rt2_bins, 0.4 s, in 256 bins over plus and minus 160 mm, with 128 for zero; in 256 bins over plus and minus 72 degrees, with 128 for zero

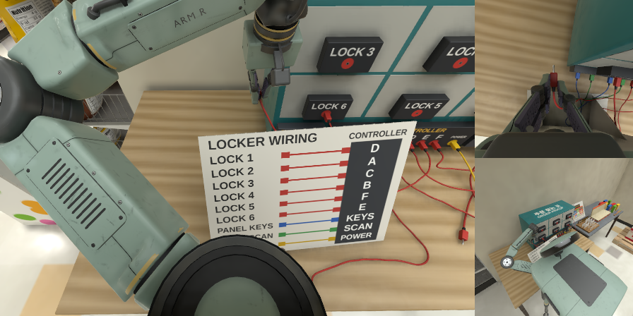R 626 -49 272, 29 4 -95, 15 -99 0, 12. Base. Head 0 53. Camera 230 0 561, 60 0 -80, 0 -100 0

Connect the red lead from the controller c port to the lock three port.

0 125 114 131 128 128 128 255 128 128 128 128 128
